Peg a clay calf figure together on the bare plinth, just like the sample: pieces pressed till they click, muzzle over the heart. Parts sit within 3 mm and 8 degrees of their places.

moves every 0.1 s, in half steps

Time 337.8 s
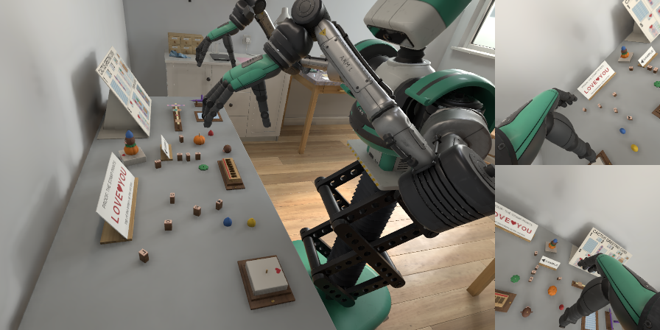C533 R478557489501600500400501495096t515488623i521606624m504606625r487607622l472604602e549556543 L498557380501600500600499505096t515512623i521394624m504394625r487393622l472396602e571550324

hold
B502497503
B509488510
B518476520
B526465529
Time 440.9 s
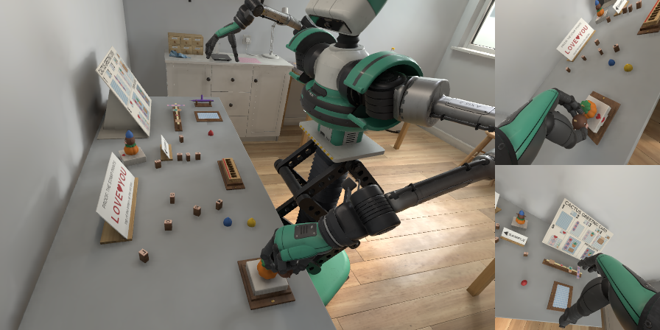C533 R479562544500600500400500499096t515488623i521606624m504606625r487607622l472604602e568533597 L530618340499600499598500481024t516474624i524436626m506434625r490457556l478458551e627538357

hold
L500502502
L500502502
L500502500
L500502500
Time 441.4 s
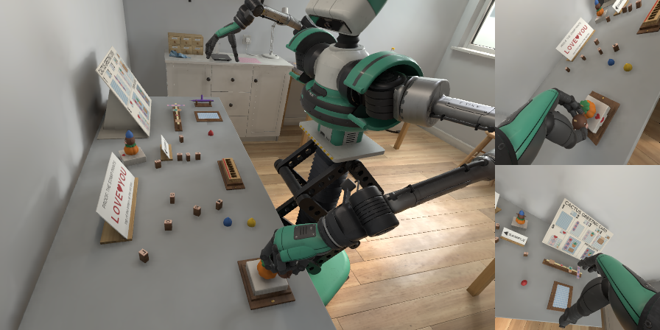C533 R479562544500600500400500499096t515488623i521606624m504606625r487607622l472604602e568533597 L530618340499600499598500481024t516474624i524436626m506434625r490457556l478458551e627538356

L500502500
L500504500
L500500500
hold
hold
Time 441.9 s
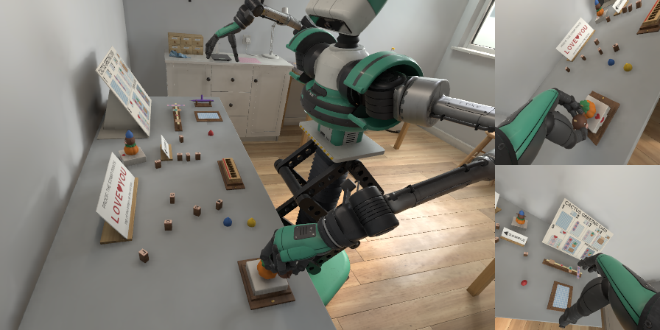C533 R479562544500600500400500499096t515488623i521606624m504606625r487607622l472604602e568533597 L530618340499600500598501481024t516475624i524436626m506434625r490457556l478458551e627538356

hold
hold
hold
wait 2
L502500502
hold
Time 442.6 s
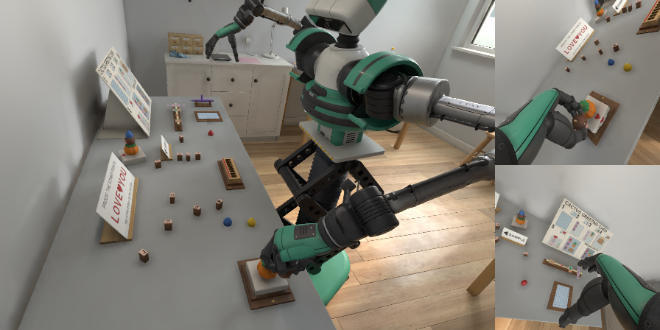C533 R479562544500600500400500499096t515488623i521606624m504606625r487607622l472604602e568533597 L530618340499600499598501481024t516475624i524436626m506434625r490457556l478458551e627538356

L502500502
L502500502
hold
hold
L500496500
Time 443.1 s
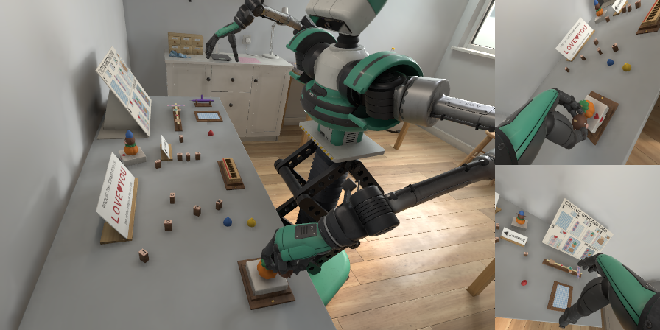C533 R479562544500600500400500499096t515488623i521606624m504606625r487607622l472604602e568533597 L530619341499600499598500481024t516475624i524436626m506434625r490457556l478458551e627538357

L500494500
L500492500
L500492500
hold
hold
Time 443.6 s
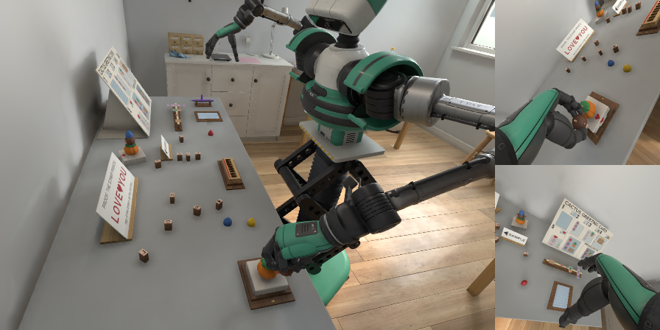C533 R479562544500600500400500499096t515488623i521606624m504606625r487607622l472604602e568533597 L530617341499600499598500481024t516475624i524436626m506434625r490457556l478458551e628537357

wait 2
L504502496
L506502492
L508504490
L506508494
L506510496
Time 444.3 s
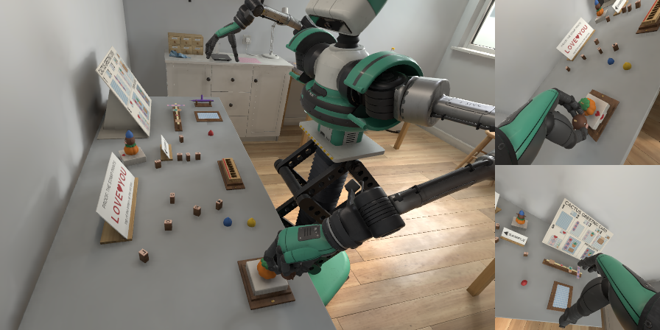C533 R479562544500600500400500499096t515488623i521606624m504606625r487607622l472604602e568533597 L531618339499600499598500481024t516475624i524436626m506434625r490457556l478458551e628538357

L502510498
L500508500
hold
hold
L498500502
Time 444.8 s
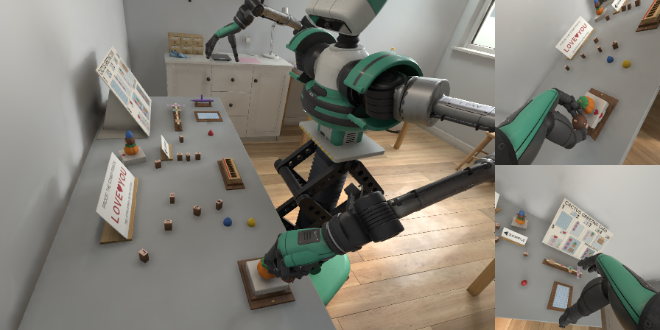C533 R479562544500600500400500499096t515488623i521606624m504606625r487607622l472604602e568533597 L532620339499600499598500481024t516475624i524436626m506434625r490457556l478458551e628538357

hold
L498498502
L498498502
hold
L498500502
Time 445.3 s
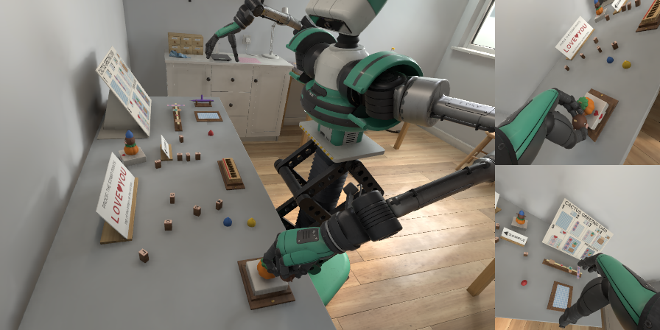C533 R479562544500600500400500499096t515488623i521606624m504606625r487607622l472604602e568533597 L531620339500600499598500481024t516475624i524436626m506434625r490457556l478458551e628538357

hold
Lt500487497i499507498m500505499
hold
hold
hold
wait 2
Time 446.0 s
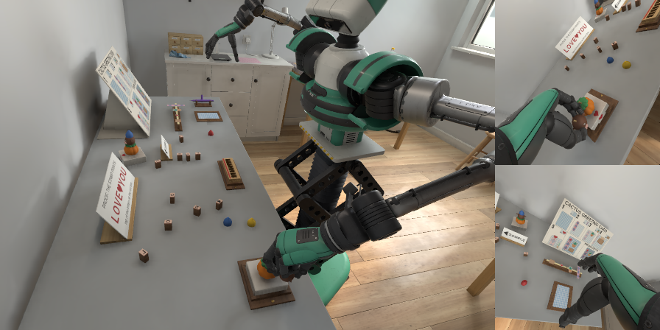C533 R479562544500600500400500499096t515488623i521606624m504606625r487607622l472604602e568533597 L531620340499600499598500481025t515475624i524436625m506434626r490457556l478458551e627538357

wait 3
L500498502t502487497i499506498m499506498
L502498504
L502500504
L502500502
hold
hold
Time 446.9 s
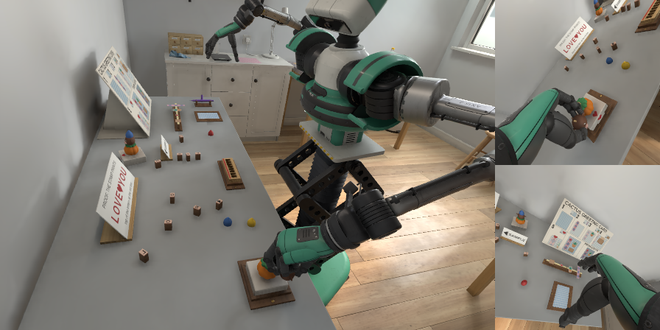C533 R479562544500600500400500499096t515488623i521606624m504606625r487607622l472604602e568533597 L531620340499600499598500481025t515475624i524436625m506434625r490457556l478458551e628538357

L502498500
L504498498
L504494498
L504494496
hold
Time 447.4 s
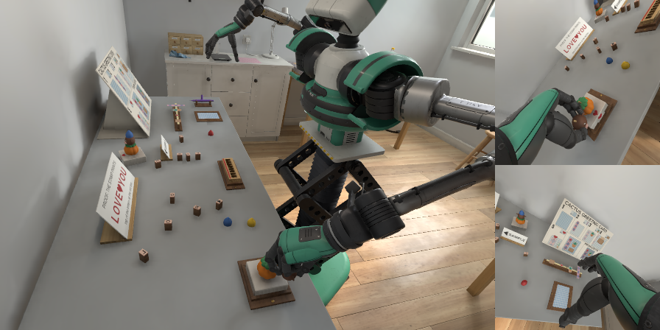C533 R479562544500600500400500499096t515488623i521606624m504606625r487607622l472604602e568533597 L532619340499600499598500481025t515475624i524436625m506434625r490457556l478458551e628537357

L502498498
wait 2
L500500500
L498504496
L496506494
L494506496
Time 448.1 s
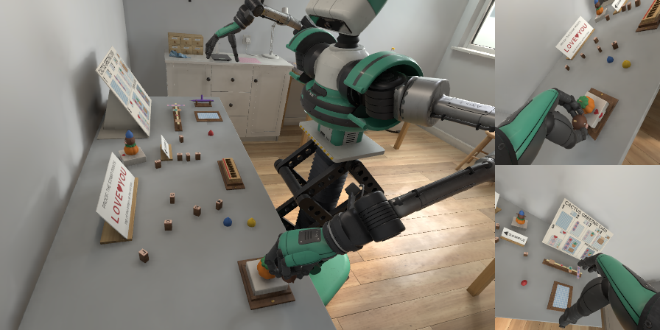C533 R479562544500600500400500499096t515488623i521606624m504606625r487607622l472604602e568533597 L532620339499600500598500481025t515475624i524436625m506434625r490457556l478458551e628538357

L494504500
hold
L498500502
hold
L498500502
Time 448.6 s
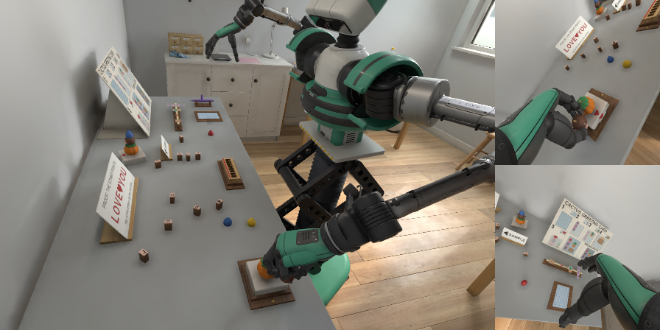C533 R479562544500600500400500499096t515488623i521606624m504606625r487607622l472604602e568533597 L531620339499600499598500481024t515475624i524436625m506434625r490457556l478458551e627538356

L500500504
hold
L502500504
L502500504
L502500504
